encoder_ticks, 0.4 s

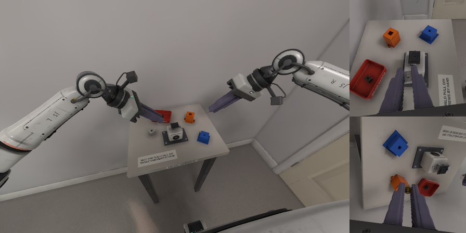R joints 73 74 -64 109 -77 68 -148, 488 -266 943, 32 48 -82, -9 87 48, 13. L joints 66 28 -58 97 -97 72 -18, 505 -31 921, 13 -64 -75, -98 -20 0, 15. Torso joints 296. Base. Camera 150 -18 1269, 70 -16 -70, -22 -98 0
2875,2894,1325,3286,1171,2827,360,13,2798,2361,1384,3150,942,2868,1839,15,296,0,0,2048

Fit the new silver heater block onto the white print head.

2875,2894,1326,3286,1172,2826,360,8,2814,2238,1354,3020,974,2871,1713,10,296,0,0,2048
